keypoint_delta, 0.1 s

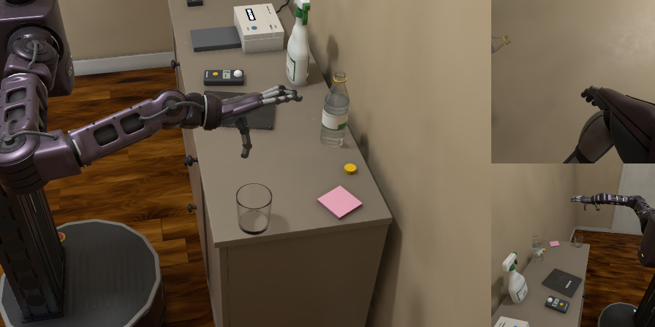R 53 707 871, 71 68 -16, 66 -58 48, 81, tips 12 -31 89, 18 110 90, 3 111 91, -11 111 88, -26 104 71. Camera 1033, 0 67 74, 100 0 0

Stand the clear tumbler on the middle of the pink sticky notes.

R519514494429536581468552515t500501500i500499501m500500500r500500500l500501498
